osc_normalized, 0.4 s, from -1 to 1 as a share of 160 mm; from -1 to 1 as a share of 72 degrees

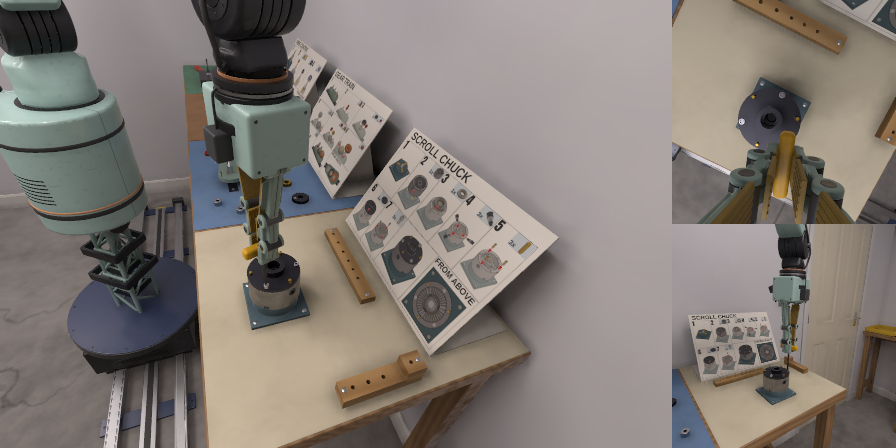R -287 -735 1055, 0 0 -100, -57 -82 0, 14. Base. Camera -640 -920 1419, 77 15 -62, 27 -96 9

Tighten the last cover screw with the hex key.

[0.000, 0.000, 0.000, -0.001, 0.000, 0.496, 0.88, 0.000, 0.000, 0.000]
